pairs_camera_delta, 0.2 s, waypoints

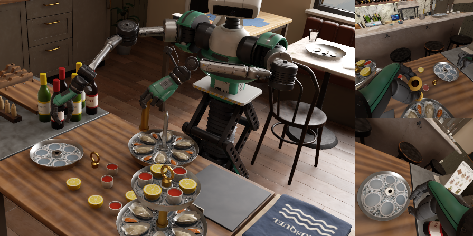R -475 9 1877, -9 88 47, -92 12 -38, 16, tips 15 31 124, 24 62 125, 7 62 125, -10 40 66, -21 39 60. L -113 -57 1674, -47 59 65, 61 -31 73, 23, tips 15 -26 124, 24 -64 126, 6 -64 125, -10 -43 56, -22 -41 51. Base. Camera 1061, 9 -88 -46

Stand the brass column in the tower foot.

R: position x=+0 y=-1 z=+0 grip=-1 thumb thumb_x=+0 thumb_y=+0 thumb_z=+0 index index_x=+1 index_y=+0 index_z=+0 middle middle_x=+0 middle_y=+0 middle_z=+0 ring ring_x=+0 ring_y=+0 ring_z=+0 little little_x=+0 little_y=+0 little_z=+0 | L: position x=+30 y=-39 z=+18 rotation rx=+0.1 ry=+4.1 rz=+2.2 grip=-14 thumb thumb_x=+2 thumb_y=-20 thumb_z=-5 index index_x=-1 index_y=+10 index_z=-3 middle middle_x=-1 middle_y=+7 middle_z=-2 ring ring_x=+0 ring_y=+0 ring_z=+0 little little_x=+0 little_y=+0 little_z=+0 | base forward=+0 left=+0 turn_left=+0.0
